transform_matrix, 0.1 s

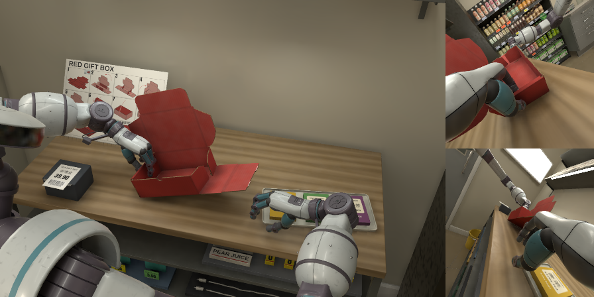R 706 -318 52, 1 54 -84, 3 84 54, 40, tips 21 28 153, 30 88 154, 5 88 155. L 729 131 43, 3 -36 -93, -7 93 -36, 0, tips 23 -46 152, 25 -70 153, 9 -56 76. Base. Camera -255 -677 1057, 72 38 -59, 48 -88 2
right matrix: -1.000 0.026 0.010 0.706 0.028 0.842 0.539 -0.318 0.005 0.539 -0.843 0.052; gripper: 0.040; thumb: 0.021 0.028 0.153; index: 0.030 0.088 0.154; middle: 0.005 0.088 0.155
left matrix: -0.997 -0.068 0.028 0.729 -0.074 0.929 -0.362 0.131 -0.001 -0.363 -0.932 0.043; gripper: 0.000; thumb: 0.023 -0.046 0.152; index: 0.025 -0.070 0.153; middle: 0.009 -0.056 0.076
base: 0.000 0.000 0.000

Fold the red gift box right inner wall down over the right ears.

right matrix: -1.000 0.027 0.009 0.706 0.028 0.842 0.539 -0.318 0.007 0.539 -0.843 0.051; gripper: 0.041; thumb: 0.021 0.028 0.154; index: 0.030 0.088 0.155
left matrix: -0.999 -0.040 0.004 0.731 -0.039 0.930 -0.365 0.132 0.011 -0.365 -0.931 0.042; thumb: 0.024 -0.070 0.143; index: 0.029 -0.049 0.144; middle: 0.009 -0.056 0.080
